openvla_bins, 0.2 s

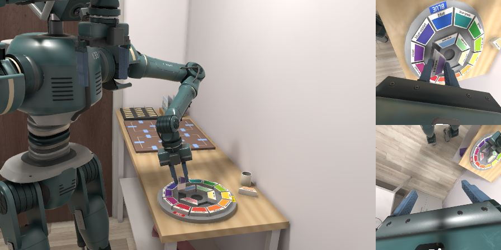R -190 -109 855, -7 95 32, 57 -22 79, 110. L -23 191 1308, 21 92 32, 98 -20 -5, 28. Base. Camera 683, 7 -95 -32

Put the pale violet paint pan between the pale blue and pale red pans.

128 128 128 128 128 128 255 129 134 132 128 125 127 53 128 128 128
